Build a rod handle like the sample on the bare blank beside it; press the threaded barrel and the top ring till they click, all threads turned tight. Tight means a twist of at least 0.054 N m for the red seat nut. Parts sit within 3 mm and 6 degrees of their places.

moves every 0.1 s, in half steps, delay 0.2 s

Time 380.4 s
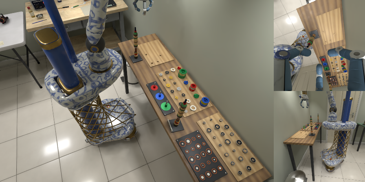C554 R516643522500600499591500458048t500468632i527516632m473516633e468569457

done
